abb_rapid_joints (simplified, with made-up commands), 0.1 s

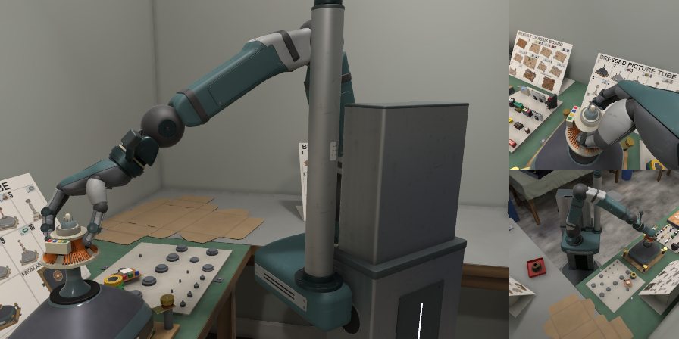R joints -84 7 114 10 45, 90 567 235, -39 36 -85, 65 76 2, 44, tips 15 16 124, 24 75 125, 6 76 125. Torso joints 489. Base. Camera -582 634 473, 83 -51 -21, -52 -85 0
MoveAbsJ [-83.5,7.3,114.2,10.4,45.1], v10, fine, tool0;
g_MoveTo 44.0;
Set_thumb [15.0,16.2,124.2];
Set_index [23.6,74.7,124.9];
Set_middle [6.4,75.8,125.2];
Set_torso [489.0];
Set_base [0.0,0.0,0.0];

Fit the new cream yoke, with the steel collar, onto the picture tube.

MoveAbsJ [-83.8,8.9,109.9,16.7,35.9], v300, fine, tool0;
g_MoveTo 29.4;
Set_thumb [17.7,30.1,122.2];
Set_index [23.6,69.6,124.2];
Set_middle [6.3,69.9,123.9];
